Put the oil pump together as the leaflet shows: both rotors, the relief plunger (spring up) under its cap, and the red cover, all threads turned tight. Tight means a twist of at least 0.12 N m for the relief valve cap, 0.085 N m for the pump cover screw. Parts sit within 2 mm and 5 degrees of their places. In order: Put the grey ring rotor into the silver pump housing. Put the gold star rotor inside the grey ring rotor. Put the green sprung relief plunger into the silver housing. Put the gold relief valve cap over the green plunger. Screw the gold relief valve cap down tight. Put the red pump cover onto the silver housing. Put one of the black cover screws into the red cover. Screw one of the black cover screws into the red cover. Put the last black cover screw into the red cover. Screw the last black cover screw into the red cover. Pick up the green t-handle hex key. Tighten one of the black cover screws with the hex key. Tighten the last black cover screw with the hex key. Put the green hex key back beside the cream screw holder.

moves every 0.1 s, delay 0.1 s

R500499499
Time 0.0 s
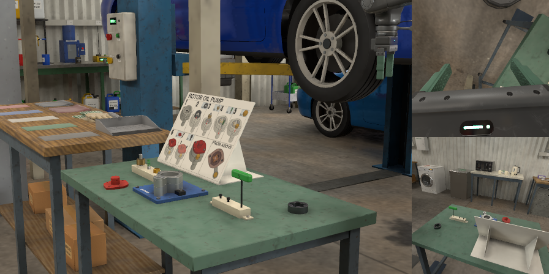C511 R641538695500600500450500414110e675452613

B500501499
B500504498
B500509496
B500514493
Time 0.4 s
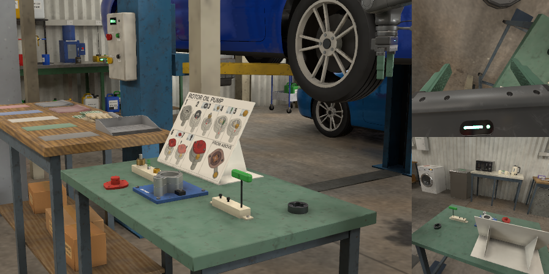C511 R641538695500600500449500414110e675452613

B499518491
B499522489
B500526487
B500531484
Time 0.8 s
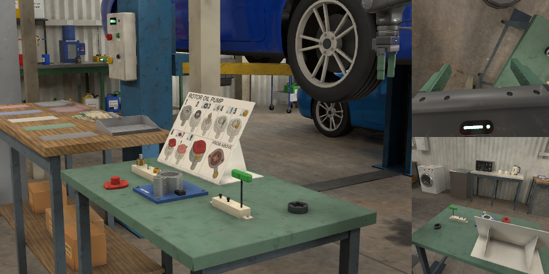C511 R640538688500600500446500416110e671452605

B499535482
B499538480
B500542479
R500500499 B500546477
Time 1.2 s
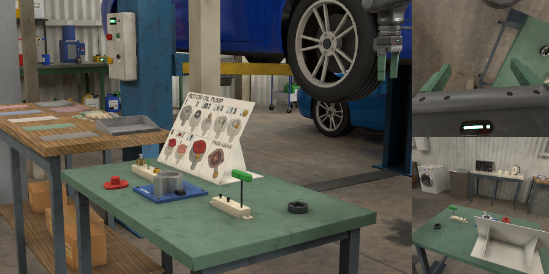C511 R639538678500600500442500418110e666452596

B500550475
B500553473
B500556471
B500558470
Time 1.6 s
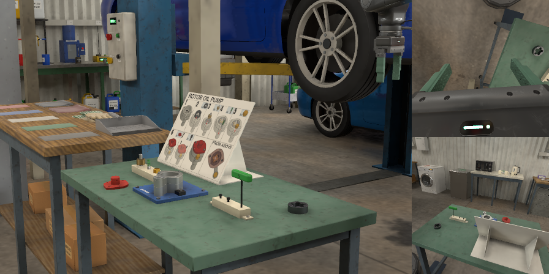C511 R635538664500600500436500423110e656452580

B500561469
B500564467
B500567466
B500568465
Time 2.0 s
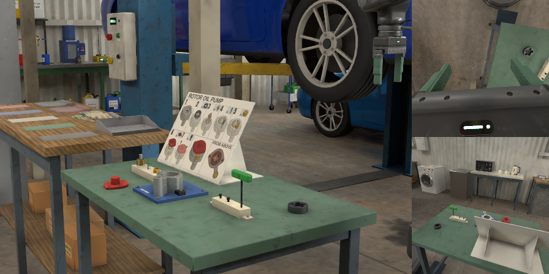C511 R628538645500600500428500431110e637452557

B500570464
B500572463
B500573463
B500574462
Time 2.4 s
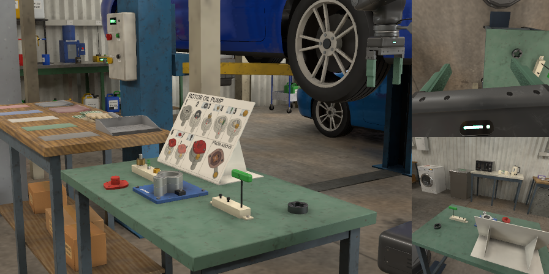C511 R620538628500600500422500438110e624452542

B501575462
B501575462
B501576461
B500576461
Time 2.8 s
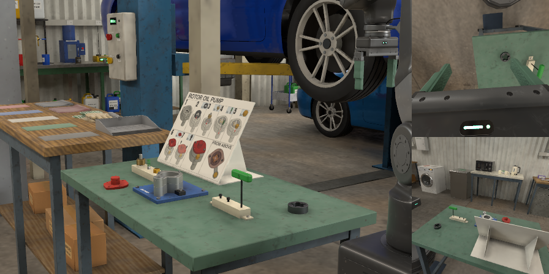C511 R608538610500600500415500447110e602452524

B500576461
B500575462
B501574462
B501573463
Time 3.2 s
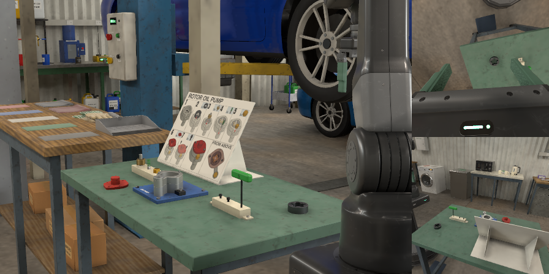C511 R592538591500600500409500459110e572452505

B500572463
B500570464
B500568465
B500566466
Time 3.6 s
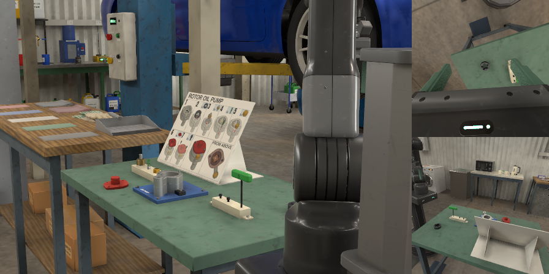C511 R579538578500600500405500468110e554452496

B500564467
B500562469
B500559470
B500556471
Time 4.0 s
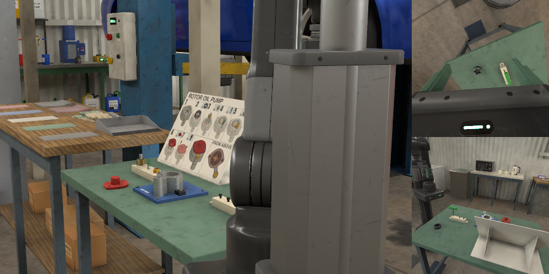C511 R563538565500600500402500479110e526452485

B500553473
B500550475
B500547476
B499543478
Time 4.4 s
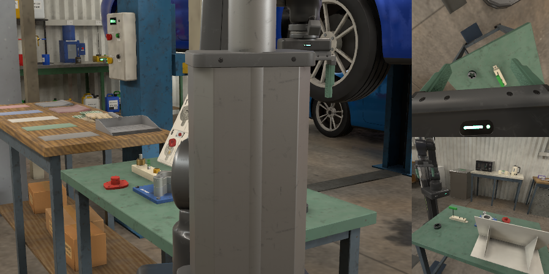C511 R550538557500600500401500486110e507452481

B499539480
B500535482
B500531484
B499526487
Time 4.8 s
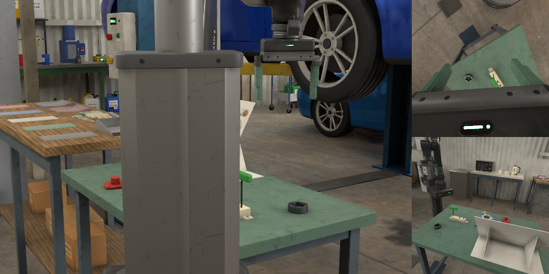C511 R542538553500600500400500491110e496452479

B499522489
B500518491
B500514493
B500510495
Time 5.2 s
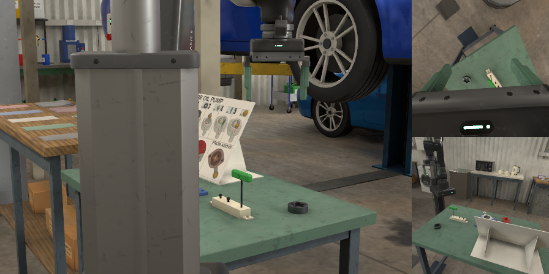C511 R536538550500600500400500495110e487452477

hold
B500503498
B502506494
B504512488
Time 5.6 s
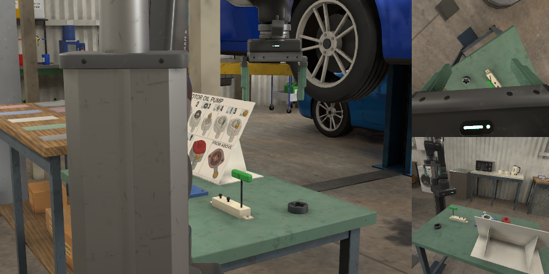C511 R536538549500600500400500496110e485452477

B506518482
B508525477
B511531471
B513536465
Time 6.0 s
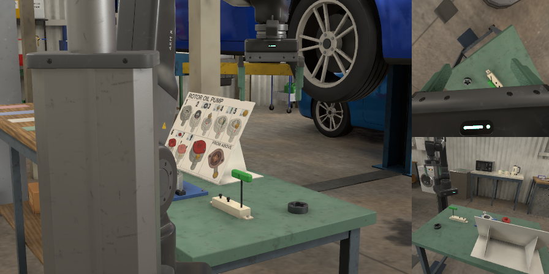C511 R533538548500600500400500501110e480452479

B515541460
B517547455
B519551451
B520555447
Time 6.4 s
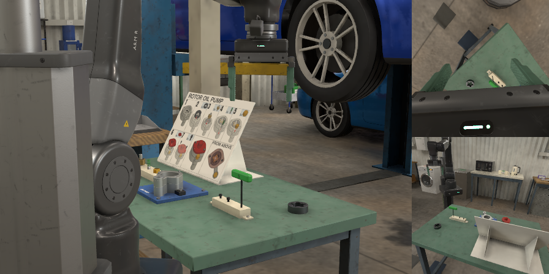C511 R528538547500600500401500514110e466452484

B522558444
B523561440
B525564438
B526566436
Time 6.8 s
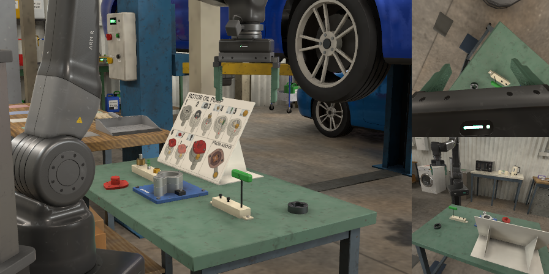C511 R518538545500600500406500533110e444452497

B526567435
B526568434
B526568434
B526567434
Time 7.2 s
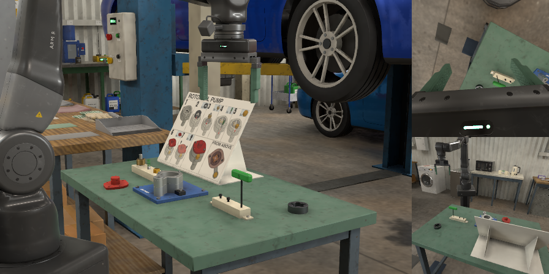C511 R509538546500600500414500551110e427452514

B526566435
B525565437
B524563439
B523561442
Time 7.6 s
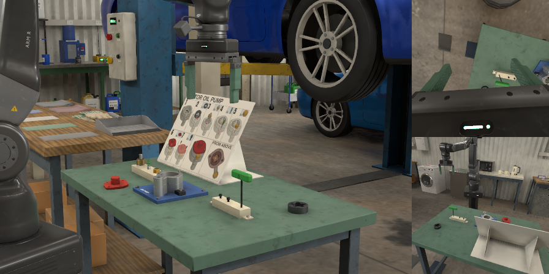C511 R501538548500600500424500565110e416452528

B522557445
B520553448
B518549452
B516545457
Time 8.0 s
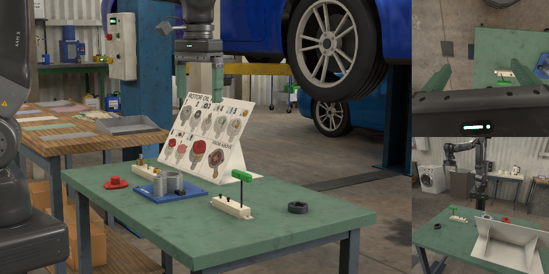C511 R494538552500600500436500577110e407452546

B514539462
B512534467
B510528473
B507522479
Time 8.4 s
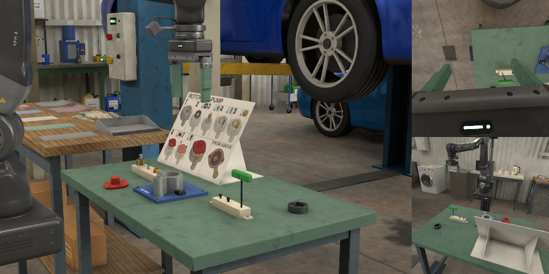C511 R490538555500600500445500584110e402452561

B505516485
B503510490
hold
hold
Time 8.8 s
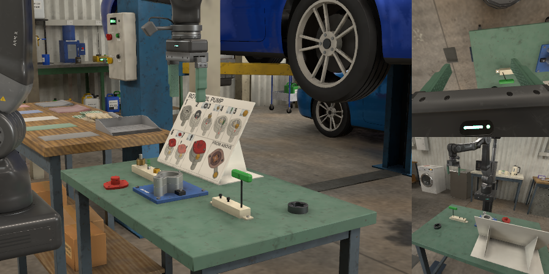C511 R488538556500600500448500585110e401452565

R500500500
R505504505500498499500
R511510511499495499472
R520517519499488498500
